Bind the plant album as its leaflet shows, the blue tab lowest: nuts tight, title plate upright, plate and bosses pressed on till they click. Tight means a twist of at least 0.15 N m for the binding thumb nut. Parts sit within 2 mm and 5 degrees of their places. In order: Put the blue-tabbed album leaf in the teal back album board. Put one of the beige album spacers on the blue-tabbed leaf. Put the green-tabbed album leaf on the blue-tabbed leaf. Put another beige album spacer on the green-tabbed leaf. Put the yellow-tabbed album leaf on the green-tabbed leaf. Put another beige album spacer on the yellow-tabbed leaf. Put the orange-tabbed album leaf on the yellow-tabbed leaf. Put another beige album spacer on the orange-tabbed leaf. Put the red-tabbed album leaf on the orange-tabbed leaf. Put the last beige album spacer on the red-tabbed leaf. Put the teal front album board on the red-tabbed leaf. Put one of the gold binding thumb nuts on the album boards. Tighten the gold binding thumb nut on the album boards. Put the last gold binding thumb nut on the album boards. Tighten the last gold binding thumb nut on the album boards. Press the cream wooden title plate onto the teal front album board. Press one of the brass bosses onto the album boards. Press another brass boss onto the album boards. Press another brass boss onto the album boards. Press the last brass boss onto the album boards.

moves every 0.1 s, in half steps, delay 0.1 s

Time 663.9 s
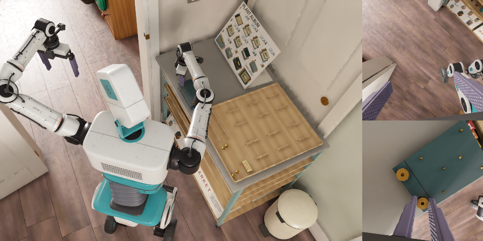C559 R517858532500600500452500412023e539794460 L376795493500600500597500475128e349742424

R500500500500602500510
R500500500500564500508
hold
hold
R500500500500500500500
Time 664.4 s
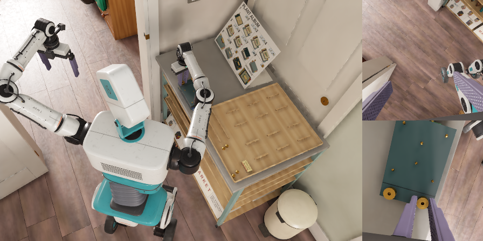C559 R517858532500600500417500445031e539794460 L376795493500600500597500475128e349742424

hold
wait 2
R500500500500454500500
R500500500500408500500
R500500500500392500500
R500500500500390500500
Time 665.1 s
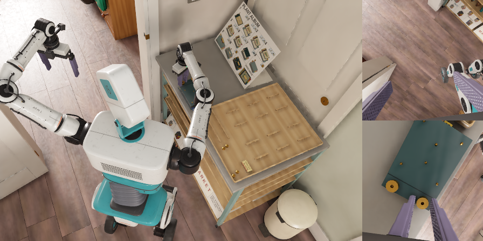C559 R517858532500600500448500414031e539794460 L376795493500600500597500475128e349742424

R500500500500390500500
R500500500500390500500
R500500500500390500500
R500500500500392500500
R500500500502392500500
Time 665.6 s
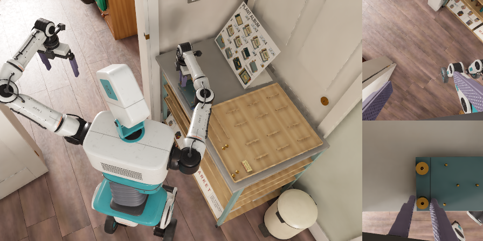C559 R517858532500600500548500412031e539793460 L376795493500600500597500475128e349742424

R500500500502390500500
R502500500500390500500
R500500500500392500500
R498500500500392500500
R500500500500390500500
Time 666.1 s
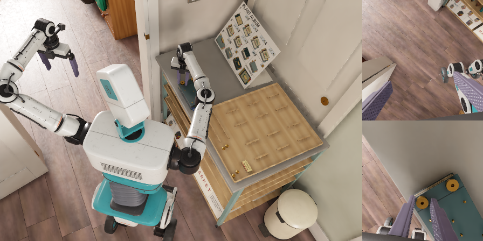C559 R517858532500600501600500497031e540793459 L376795493500600500597500475128e349742424

R500500500500390500500
R500500500500390500500
R500500500500392498500
R500500500500392498500
R500500500500390500500
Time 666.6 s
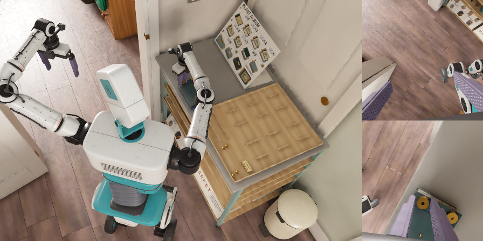C559 R517858532500600500553499585031e539793460 L376795493500600500597500475128e349742424

R500500500500390500500
R500500500500392500500
R500500500500392500500
R502500500500390500500
R500500500500390498500
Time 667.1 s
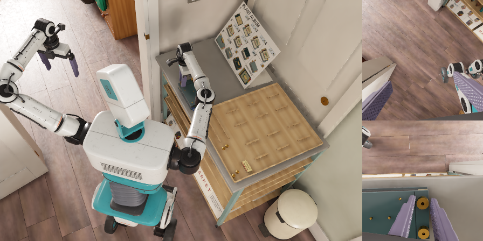C559 R517858532500600501454499589031e540793459 L376795493500600500597500475128e349742424

R500500500500390498500
R500500500500390500500
R500500500500392500500
R500500500500400498500
R500500500500436498500
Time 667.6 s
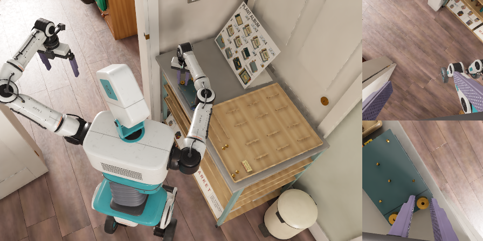C559 R517858532500600501400500505031e540793459 L376795493500600500597500475128e349742424

hold
hold
R500500500500500500481
hold
hold
hold
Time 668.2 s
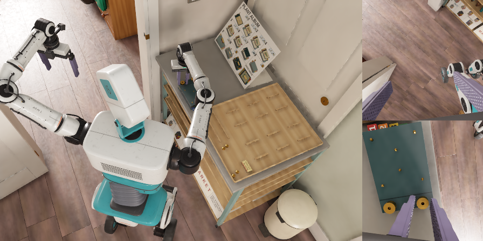C559 R517858532500600501401500486028e539793459 L376795493500600500597500475128e349742424

hold
hold
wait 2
R500500500500546500500
R500500500500594500500
R500500500500608502500
